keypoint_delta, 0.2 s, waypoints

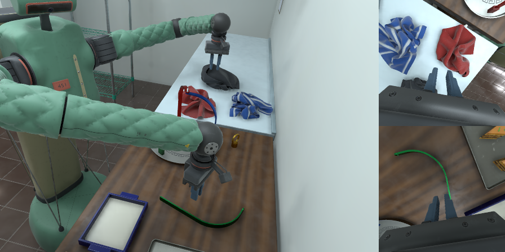R 73 626 567, -2 100 1, -53 -1 -85, 14. L 164 502 1275, 0 100 0, -100 0 -1, 22. Base. Camera 716, 5 56 83, 100 -8 0

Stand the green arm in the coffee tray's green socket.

R487522485503501497502501498 L500500500500499499500499500 B500500500
